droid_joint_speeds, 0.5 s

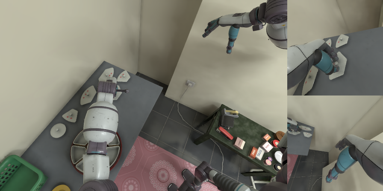R joints 92 67 -33 127 -107 100 -133, 597 -327 407, 0 0 -100, 100 0 0, 119, tips 21 -14 152, 30 130 154, 6 130 155. L joints 87 38 -66 84 59 -56 14, 868 140 35, 0 0 -100, -87 49 0, 20, tips 22 -38 153, 34 -78 155, 9 -78 155. Torso joints 453. Base. Camera 396 352 898, 34 -35 -87, -64 -77 7

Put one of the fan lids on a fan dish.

[0.00, 0.00, 0.00, 0.00, 0.00, 0.00, 0.00, 0.00, 0.000, 0.000, 0.000, 0.000, 0.000, 0.000, 0.000, 0.000, 0.000, -0.01, -0.01, 0.00, -0.01, 0.00, 0.01, -0.01, 0.96, -0.002, -0.002, 0.000, 0.001, 0.007, -0.001, 0.000, 0.017, 0.000, 0.000, 0.000, 0.000, 0.000]
